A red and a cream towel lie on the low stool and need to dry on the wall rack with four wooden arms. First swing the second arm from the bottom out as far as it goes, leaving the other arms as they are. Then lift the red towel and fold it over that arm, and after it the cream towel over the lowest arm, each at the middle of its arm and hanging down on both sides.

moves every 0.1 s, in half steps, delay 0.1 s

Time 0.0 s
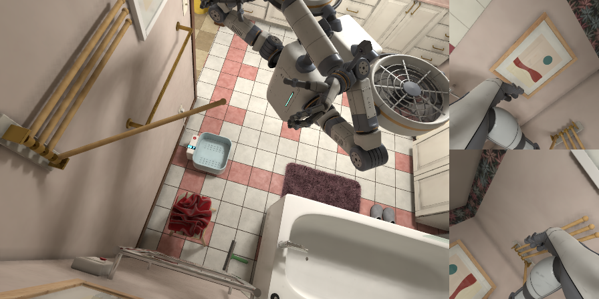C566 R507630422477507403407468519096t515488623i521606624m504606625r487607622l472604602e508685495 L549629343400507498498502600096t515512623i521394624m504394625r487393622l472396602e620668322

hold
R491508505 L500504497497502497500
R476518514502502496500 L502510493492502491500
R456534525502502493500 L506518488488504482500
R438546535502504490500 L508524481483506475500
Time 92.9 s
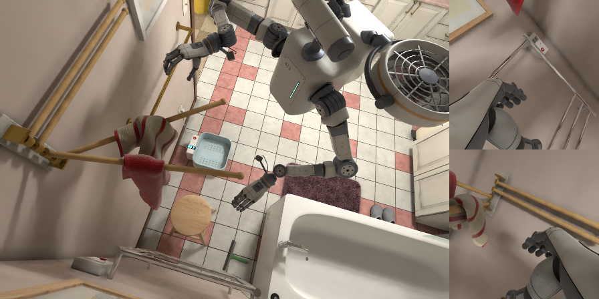C566 R471686405452579462421442480075t515502624i521592625m504592625r487592622l472593608e507680496 L537779309464587466573549547070t515496624i521411626m504411625r487410622l472409609e638729336

hold
hold
hold
hold
hold
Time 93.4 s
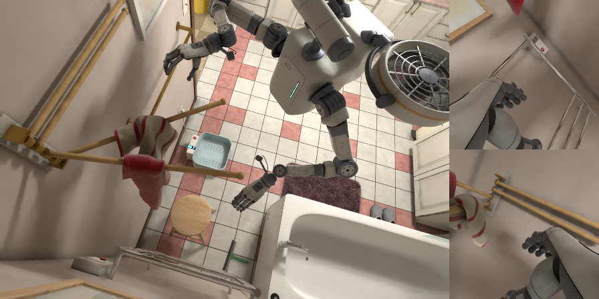C566 R471686405452579462421442480075t515502624i521592625m504592625r487592622l472593608e507680496 L537779309464587466573549547070t515496624i521411626m504411625r487410622l472409609e638729336

hold
hold
hold
hold
hold
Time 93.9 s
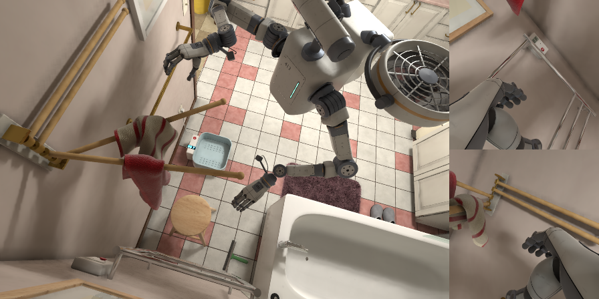C566 R471686405452579462421442480075t515502624i521592625m504592625r487592622l472593608e507680496 L537779309464587466573549547070t515496624i521411626m504411625r487410622l472409609e638729336

done
